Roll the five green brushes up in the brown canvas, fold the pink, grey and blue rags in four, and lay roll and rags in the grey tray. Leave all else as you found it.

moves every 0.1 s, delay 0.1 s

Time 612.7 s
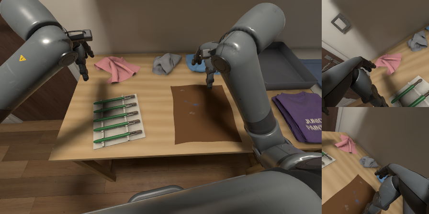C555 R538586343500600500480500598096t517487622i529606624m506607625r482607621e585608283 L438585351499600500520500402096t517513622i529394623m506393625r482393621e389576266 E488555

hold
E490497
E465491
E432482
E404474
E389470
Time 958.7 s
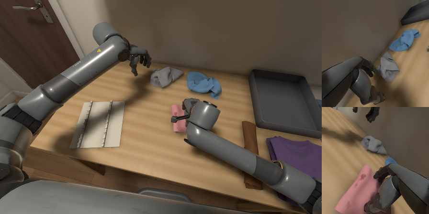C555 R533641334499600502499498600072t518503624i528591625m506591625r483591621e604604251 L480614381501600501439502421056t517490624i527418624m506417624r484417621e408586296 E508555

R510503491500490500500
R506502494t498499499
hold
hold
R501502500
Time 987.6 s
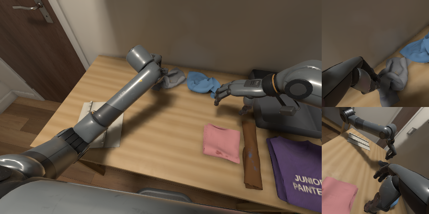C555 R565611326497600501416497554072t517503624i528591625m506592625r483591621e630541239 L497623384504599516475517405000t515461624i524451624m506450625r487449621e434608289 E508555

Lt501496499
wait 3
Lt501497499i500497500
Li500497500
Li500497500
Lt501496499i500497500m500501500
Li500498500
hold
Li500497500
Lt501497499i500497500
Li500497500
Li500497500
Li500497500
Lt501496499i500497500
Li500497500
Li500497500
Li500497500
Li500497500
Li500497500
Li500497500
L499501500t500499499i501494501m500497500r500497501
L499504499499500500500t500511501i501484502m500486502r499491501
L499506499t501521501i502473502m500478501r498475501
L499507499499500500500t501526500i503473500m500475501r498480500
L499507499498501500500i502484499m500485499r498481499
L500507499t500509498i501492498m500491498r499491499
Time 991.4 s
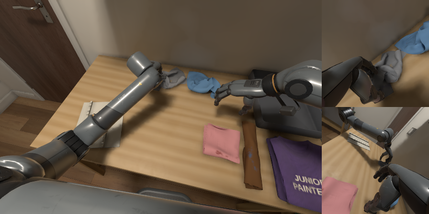C555 R565611326497600501416497554072t517503624i528591625m506592625r483591621e630541239 L496633383502600509473509404050t517487624i527420625m506420624r484420621e434609287 E508555

L500504500
L500505500
L500505500
L499504499
L499505499
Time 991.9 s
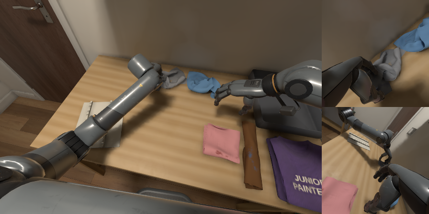C555 R565611326497600501416497554072t517503624i528591625m506592625r483591621e630541239 L496635383502600509473509404050t517487624i527420625m506420624r484420621e434610286 E508555

L500506500
L500506500
L500506500
L500507500
L500507500
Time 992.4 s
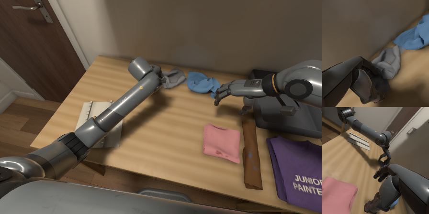C555 R565611326497600501416497554072t517503624i528591625m506592625r483591621e630541239 L496638383502600509473509404050t517487624i527420625m506420624r484420621e434611286 E508555

L500505500
hold
hold
hold
L500501500
L500502500
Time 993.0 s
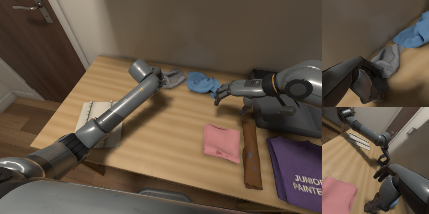C555 R565611326497600501416497554072t517503624i528591625m506592625r483591621e630541239 L496640383502600509473509404050t517487624i527420625m506420624r484420621e434611285 E508555

hold
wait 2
L500501500
L500502500
hold
L500501500
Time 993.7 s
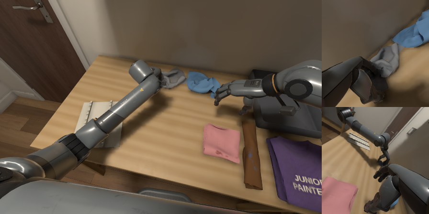C555 R565611326497600501416497554072t517503624i528591625m506592625r483591621e630541239 L496641383502600509473509404050t517487624i527420625m506420624r484420621e434611285 E508555

hold
hold
L500501500
L500502500
hold
hold
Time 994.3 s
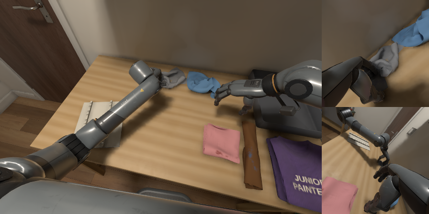C555 R565611326497600501416497554072t517503624i528591625m506592625r483591621e630541239 L496642383502600509473509404050t517487624i527420625m506420624r484420621e434611285 E508555

L500502500
L500503500
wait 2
Lt500495500i500505500m500505500r500505500
L500503501
L500503502i500505500m500505500r500505500
Lt500495500i500505500m500505500r500505500
L500503502i500505500m500505500r500505500
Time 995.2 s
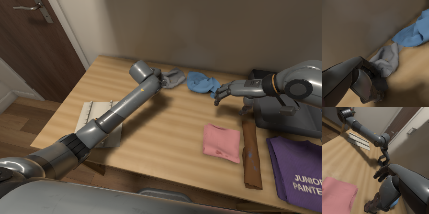C555 R565611326497600501416497554072t517503624i528591625m506592625r483591621e630541239 L496642383502600509473509404043t516484624i526425625m506425624r485425621e435611286 E508555

Lt500495500i499505500m500505500r500505500
L500503502t500495500i499506500m500505500r500505500
Lt501495500i499506500m500505500r500505500
L499503502t501494500i499506500m500505500r500505500
Lt501494500i499506500m500505500r500505500
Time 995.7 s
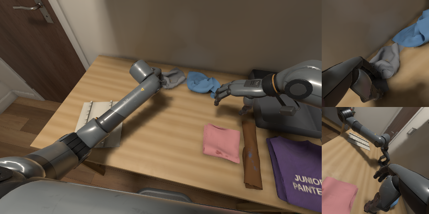C555 R565611326497600501416497554072t517503624i528591625m506592625r483591621e630541239 L496642384502600509473509404031t516480624i525433625m506433624r486433621e435611286 E508555

L500503501t500494500i499506500m500505500r500505500
L500503501t500494499i499507499m500505500r500506500
L500503501t500494499i499507499m500505500r500506500
L499503501499500500500t500495500i499507499m500505500r501506500
L499502501t500496500m500505500r501506500
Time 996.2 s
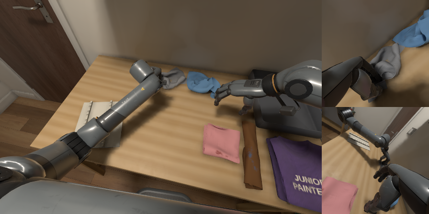C555 R565611326497600501416497554072t517503624i528591625m506592625r483591621e630541239 L496642385502600509473510404015t517472623i525441625m506440624r486441621e435610286 E508555

L500503501t500496500i500505500m500505500r501506500
Lt500495500i500505500m500505500r501506500
Lt500494500i500505500m500505500r501506499
Lt500494500i499506499m500506500r500505499
Lt500498499i499506498m500506499
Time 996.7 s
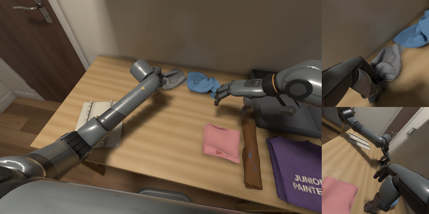C555 R565611326497600501416497554072t517503624i528591625m506592625r483591621e630541239 L497642385503600509473510404007t517469624i524447625m506445625r487450621e436610287 E508555

Lt500491498m500503499
Lt501486496i499506498m500504497
Lt501481495i499507498m500505497
hold
L499503500
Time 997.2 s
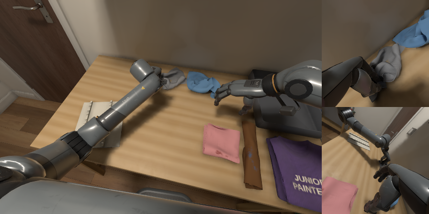C555 R565611326497600501416497554072t517503624i528591625m506592625r483591621e630541239 L497642385502600509473509404001t517467624i524450625m506448624r487452621e436610287 E508555

Li499508497m500505498
Lt501483495
hold
Rt500501500i500496500m500497500r500498500
R500500501500502501500t500506500i499491500m500492500r501493500 L499500500m500505498
R500500502499503502500t500510500i499487500m500488500r501489500 L499497500i499509497
R500500502499502502500t500510500i499487500m500488500r501489500 L499495500
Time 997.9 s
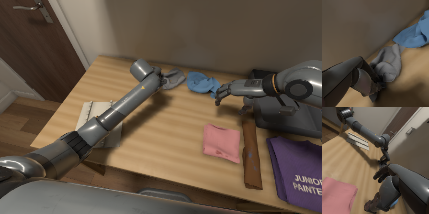C555 R565611326495600501417496556059t517507624i527583625m506584625r484584621e630541239 L496641385502600509473509404000t517466624i524450625m506448625r487452621e436610287 E508555

R500500502499502503500t500509500i499488500m500488500r501488500 L500493500m500505498
R500500501499503503500t500509499i499494500m500489499r501489500 L501492500
R500500502499503503500t500509500i500495500m500494500r501494500 L500492500
R501500503498504505500t500501500i500499500m500499500r500496500 L500487498501501500500
R500500505497506508500t500502500i500496500m500499500 L500482497502501499500
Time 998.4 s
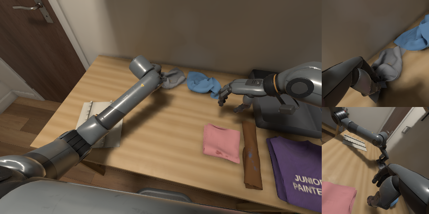C555 R565610327489599499421492561034t517520624i526571625m506571625r485571621e630541239 L497636385502600509472510404000t517465624i524450625m506451624r487452621e435610287 E508555

R500501505497508509500i500498500m500498500e500498500 L500479497502502499500
R501501505498508509500t500502500i500501500m500499500 L501479497502502499500
R501500505498507508500t500506499i500498499m500498499 L501479497502502499500
R500500504497507508500t500503500i500499500m500499500 L501480496502502499500
R500500505497508509500t500503500 L501479497503502499500
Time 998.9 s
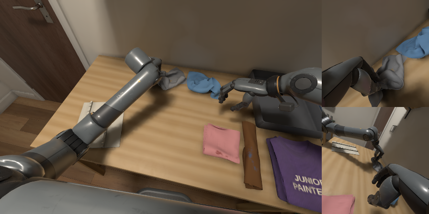C555 R564611330472596496433483572028t517524623i525568624m506569624r485570621e630542239 L497625383505599513469514406000t517465624i524450625m506451624r487452621e433609288 E508555

R500501505497508509500t500506499i500497500m500498500 L500479497
R500501505497507509500t500501500i500501500m500501500 L500479496502502500500
R500501504497507508500m500501500 L501480496502502500500e494496504
R500501504498508508500 L501480497502502499500
R500500505497508509500 L501479497502502499500
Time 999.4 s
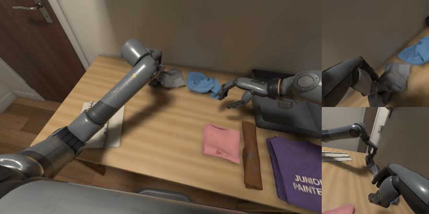C555 R563611333456590497447477582027t517525623i526569624m506569624r485570621e630543238 L498613381507598517466519408000t517465624i524450625m506451624r487452621e431607290 E508555

R501501505497509510500 L501476495503502499500
R500501506497510511500 L501474494504503498500
R500501506496510512500 L501474493504503498500
R500501506496510512500 L501473493504503498500
R500502505496511512500 L501473494504503498500
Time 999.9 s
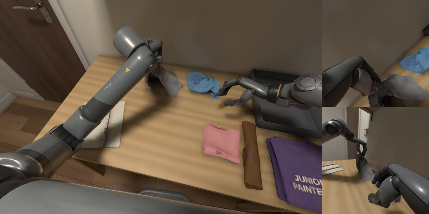C555 R563611336437578500469475592028t517525623i526569624m506569624r485570621e631547238 L498599378511596524462526411000t517465624i524450625m506451624r487452621e430605291 E508555

R500502506496511512500 L502474494504503498500
R499501506496510512500 L502473493504504498500
R499502506496510512500e501516495 L501472493504504498500
R500502506497511512500e501517492 L501473493504503498500
R499501505497511512500e500517492 L502474493504503498500
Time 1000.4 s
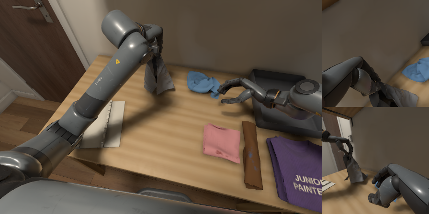C555 R562611340422562509494478597028t517525623i526569624m506569624r485570621e631553236 L500584375516594531458535416000t517465624i524449625m506451624r487452621e429603293 E508555

R499501505497510511500e499515495 L502474494504503498500
R499502504496509511500e499514495 L502476495503502498500
R499501505497509511500e499513495 L502476495503502498500
R499502505497509510500e499513495 L502477494503502498500
R499501505497509510500 L501476494503502498500
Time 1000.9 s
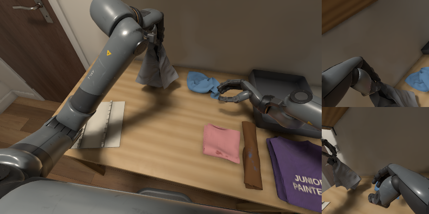C555 R561611343413546521516485598028t517525623i526569624m506569624r485570621e630561233 L501570372521591536455542421000t517465624i524449625m506451624r487452621e430600297 E508555

R498500504497509511500 L501477495503502498500
R498501504497509511500 L502476495504503498500
R498502504497509510500 L502477494503503499500
R498502504496509510500 L502477494503502499500
R498501504497509510500 L502478495503502498500
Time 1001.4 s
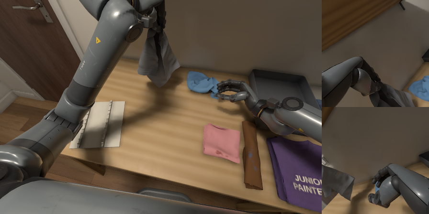C555 R560611346411529534534497594028t517525623i526569624m506569624r485570621e630565233 L502557369525588540453548426000t517465624i524449625m506451624r487452621e431596301 E508555

R499500503 L501487497
R500500501499502501500
L500500500
R500500500500500500500
hold
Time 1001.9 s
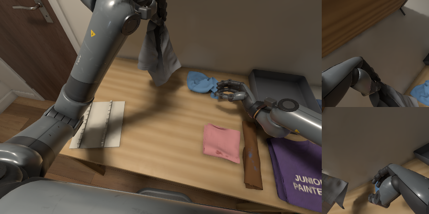C555 R560611347411526538539501592028t517525623i526569624m506569624r485570621e630566233 L502554368527587541453549427000t517465624i524449625m506451624r487452621e431595302 E508555

hold
hold
hold
hold
hold
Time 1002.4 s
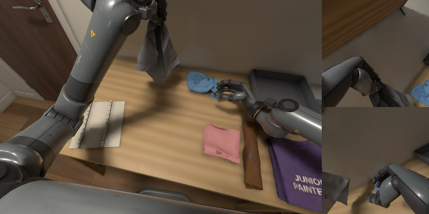C555 R560611347411526538539500592028t517525623i526569624m506569624r485570621e630566233 L502554368527587541453549427000t517465624i524449625m506451624r487452621e431595302 E508555

hold
hold
hold
hold
hold
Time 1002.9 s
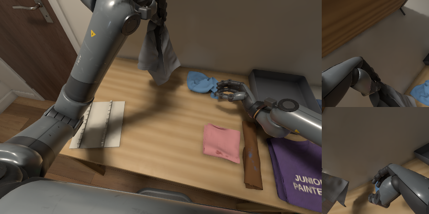C555 R560611347411526538539500592028t517525623i526569624m506569624r485570621e629566233 L502554368527587541453549427000t517465624i524449625m506451624r487452621e431595302 E508555

hold
hold
hold
hold
hold
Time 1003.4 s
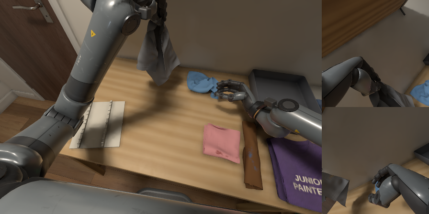C555 R560611347411526538539500592028t517525623i526569624m506569624r485570621e629566233 L502554368527587541453549427000t517465624i524449625m506451624r487452621e431595302 E508555

hold
hold
hold
hold
hold
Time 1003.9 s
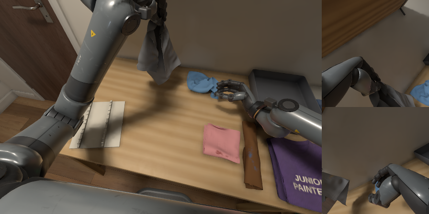C555 R560611347411526538539500592028t517525623i526569624m506569624r485570621e629566233 L502554368527587541453549427000t517465624i524449625m506451624r487452621e431595302 E508555

hold
hold
hold
hold
hold
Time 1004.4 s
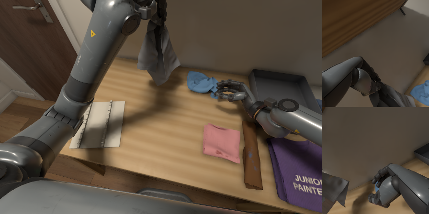C555 R560611347411526538539500592028t517525623i526569624m506569624r485570621e629566233 L502554368527587541453549427000t517465624i524449625m506451624r487452621e431595302 E508555

hold
hold
hold
hold
hold
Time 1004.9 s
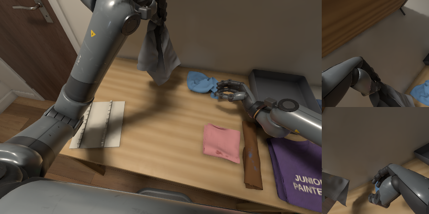C555 R560611347411526538539500592028t517525623i526569624m506569624r485570621e629566233 L502554368527587541453549427000t517465624i524449625m506451624r487452621e431595302 E508555

hold
hold
R498500500500501500500e501495503 L502501500499496500500
R496499500500503500500 L503502500498492500500
R495499500500504500500 L504501501497490501500
R496500500500504500500 L504501501496490501500
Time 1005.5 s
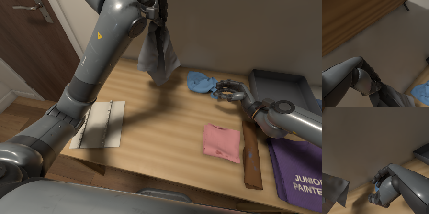C555 R559611347412526541542501591028t517525623i526569624m506569624r485570621e630564235 L503555369522588541460547421000t517465624i524449625m506451624r487452621e434594304 E508555

R496500499500504500500 L504502501497490501500
R495500499500504500500 L505503501497490501500
R495500500500503500500 L504502500496490501500
R496500500500503500500 L504502500496490500500
R496500500500504500500 L504502501497491500500
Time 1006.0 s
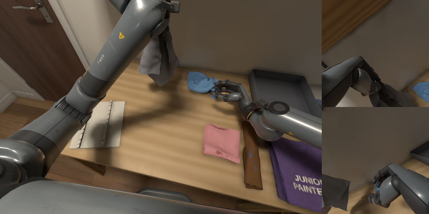C555 R557611347416526547549500587028t517525623i526569624m506569624r485570621e630563237 L505556369514591538476541412000t517465624i524449625m506451624r487452621e439591307 E508555

R495500499500504500500 L504502501497491501500
R495500499500504500500 L504502501497490501500
R496500500500503500500 L504502501497490501500
R496500500500503500500 L505502501496490501500
R495499500500504500500 L505503501496490501500
